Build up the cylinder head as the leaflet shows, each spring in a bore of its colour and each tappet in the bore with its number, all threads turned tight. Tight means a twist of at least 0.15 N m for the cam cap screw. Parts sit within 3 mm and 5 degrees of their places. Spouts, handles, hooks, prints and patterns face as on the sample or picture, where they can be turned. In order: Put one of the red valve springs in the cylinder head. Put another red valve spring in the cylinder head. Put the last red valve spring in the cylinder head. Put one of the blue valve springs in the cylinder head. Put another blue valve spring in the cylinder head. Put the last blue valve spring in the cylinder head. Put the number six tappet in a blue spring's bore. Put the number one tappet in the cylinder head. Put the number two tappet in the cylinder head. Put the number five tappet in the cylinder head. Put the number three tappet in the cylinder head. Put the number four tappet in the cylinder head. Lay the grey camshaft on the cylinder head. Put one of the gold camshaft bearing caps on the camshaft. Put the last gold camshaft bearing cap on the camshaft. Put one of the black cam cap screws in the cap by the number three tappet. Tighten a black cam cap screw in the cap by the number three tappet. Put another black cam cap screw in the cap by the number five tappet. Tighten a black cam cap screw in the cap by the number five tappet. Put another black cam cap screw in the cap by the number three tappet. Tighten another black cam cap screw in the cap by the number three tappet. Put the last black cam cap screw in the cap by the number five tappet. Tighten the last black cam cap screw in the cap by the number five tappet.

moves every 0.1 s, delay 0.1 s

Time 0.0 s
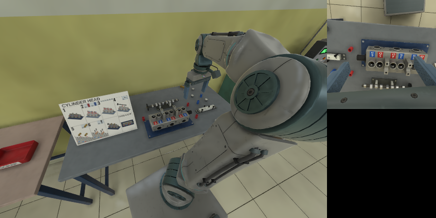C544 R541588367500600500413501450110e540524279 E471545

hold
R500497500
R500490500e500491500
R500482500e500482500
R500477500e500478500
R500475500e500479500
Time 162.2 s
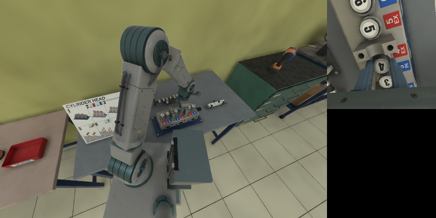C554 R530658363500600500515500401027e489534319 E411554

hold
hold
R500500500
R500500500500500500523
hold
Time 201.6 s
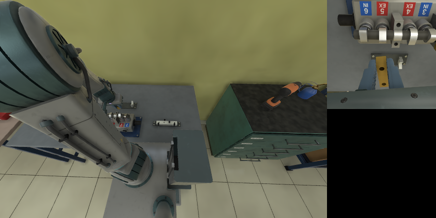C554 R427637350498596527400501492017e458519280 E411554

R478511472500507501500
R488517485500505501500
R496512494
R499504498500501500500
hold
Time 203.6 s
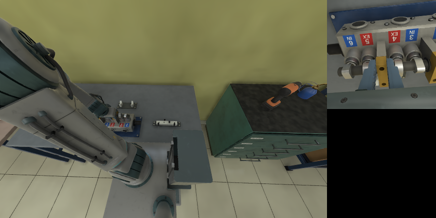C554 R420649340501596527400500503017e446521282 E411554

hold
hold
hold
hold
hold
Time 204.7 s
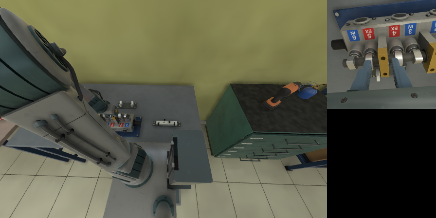C554 R423640343501597524400500505034e458519279 E411554

R536505528495504500500
R537517530496504500500
R538522528496504500500
R540524523496503501500
R542525517497503501500
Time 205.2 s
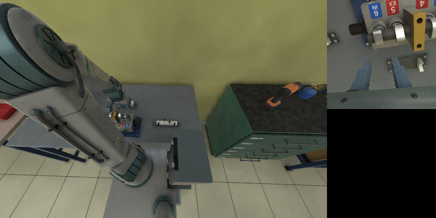C554 R441644356503599516401500513034e450521288 E411554

R544525509497504500500
R545525502497504500500
R545525494496503501500
R544525488496503501500
R543524483496504500500
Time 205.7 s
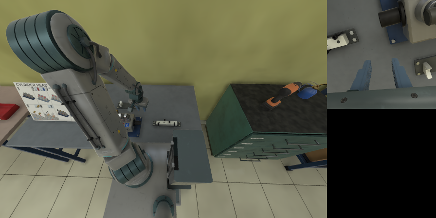C554 R467659359501600508402500520034e453527310 E411554

R542524480497504500500
R540525480497503501500
R538527481496503501500
R527525487497503501500
R516520492498502500500
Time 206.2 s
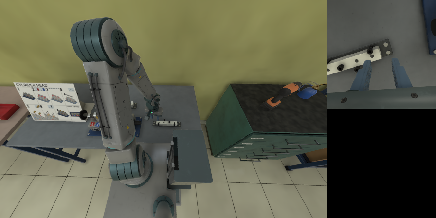C554 R486672350500600502403500526034e465532321 E411554

R507511496499501500500
hold
hold
hold
R499507500
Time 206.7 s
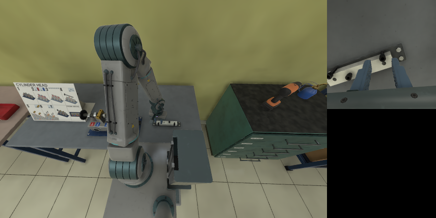C554 R490677348500600500404500528034e471536326 E411554

R498513500
R498515500
R499513499
R500508499
R500503500
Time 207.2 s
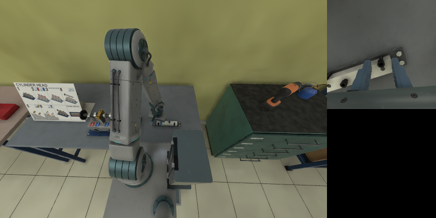C554 R490683348500600500404500528034e476539330 E411554

hold
hold
R500500500500500500466
hold
hold
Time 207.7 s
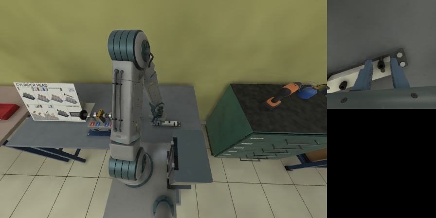C554 R490684348500600500404500528015e476540331 E411554

hold
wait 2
R500489500
R499478501500498500500
R495470502500487500500
R491468505500474500500
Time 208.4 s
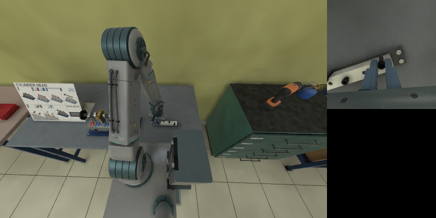C554 R490679348500600500404500527012e473537327 E411554

R483471510500462500500
R474475514500455500500
R467479518500452499500
R464482520500452499500
R461484521500452500500
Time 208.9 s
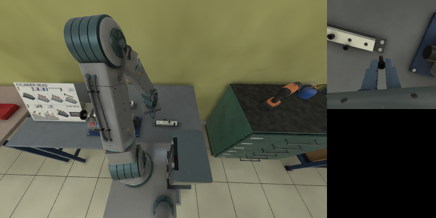C554 R479665354500600500409500458012e464529314 E411554

R460484521500452501500
R459485518500452500500
R458486515500452500500
R457486510500452500500
R458486506500452500500
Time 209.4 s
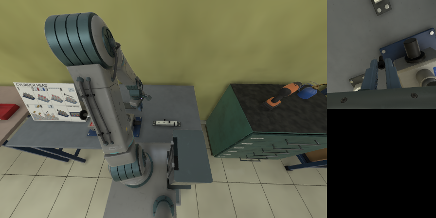C554 R455656365501600500486500401012e459527310 E411554

R458486502500452501500
R458486499500452501500
R458486496500452500500
R457486494500452500500
R456486491499452500500
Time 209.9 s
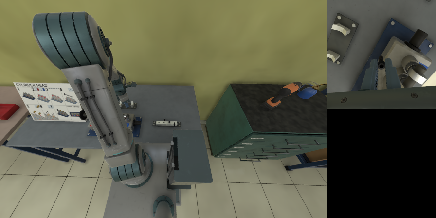C554 R434649365500600501562500422012e457526308 E411554

R457486490499452500500
R457486488500452500500
R457486487500452501500
R457486485500452501500
R459487485500454500500
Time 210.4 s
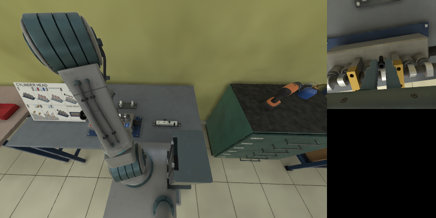C554 R411641359500600500600500500012e454526306 E411554

R467489487500463500500
R477493490499474500500
R488496495499486501500
hold
hold
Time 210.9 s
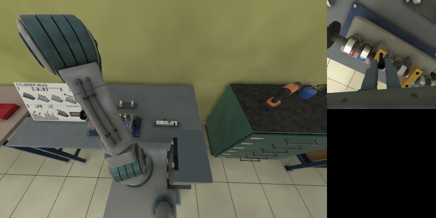C554 R395636352500600500583500556012e451526307 E411554

R500500500
R500501500
R501505500500500498500
R501510500500500497500
R501511500
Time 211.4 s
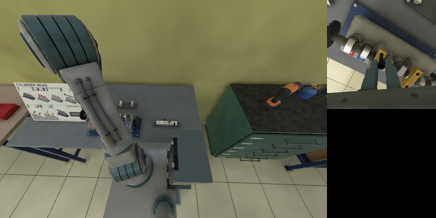C554 R395637352501600500583499556012e451527308 E411554

R501510500
R501509500
R500510500
R499510500
R500510499
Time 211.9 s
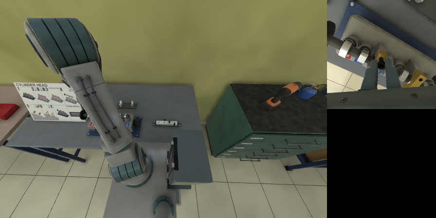C554 R396643353502600500583498556012e449529311 E411554

R500509499500500502500
R499507500
R500503501501500502500
hold
R500501500
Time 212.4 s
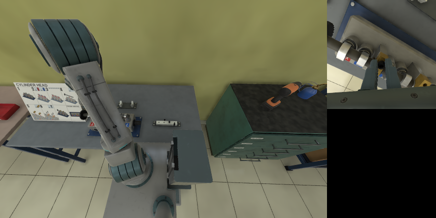C554 R395646353500600501583500556012e449529313 E411554

hold
R500501500500505500500
R500501500500525500500
R500501500500546500500
R500501501500557500500
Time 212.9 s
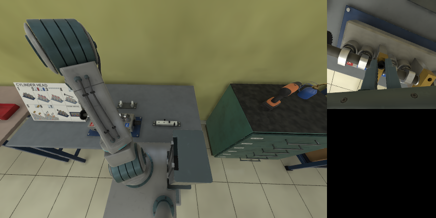C554 R395646352500600501597500525012e447529311 E411554

R500501501500559500500
R500501501500559500500
R500502501500560500500
R500502501500560500500
R500502501500559500500
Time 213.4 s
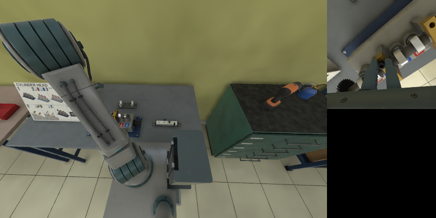C554 R395646353500600500567500426012e441528306 E411554

R500502501500559500500
R500502501501560500500
R500502501501560500500
R500502501500560500500
R500502501500560500500
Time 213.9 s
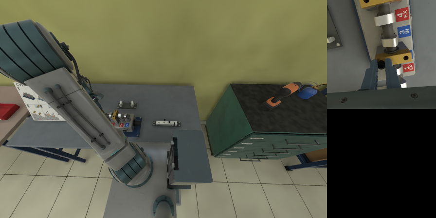C554 R395646353500600500476501403012e437528302 E411554

R500502501500560500500
R500501501500559500500
R500501501501559500500
R500501501501560500500
R500501501501560500500
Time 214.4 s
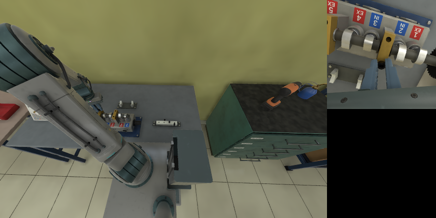C554 R395646352500600500403500477012e432529298 E411554

R500501501500560500500
R500501501500559500500
R500501501501559500500
R500501501501560500500
R500501501501560500500
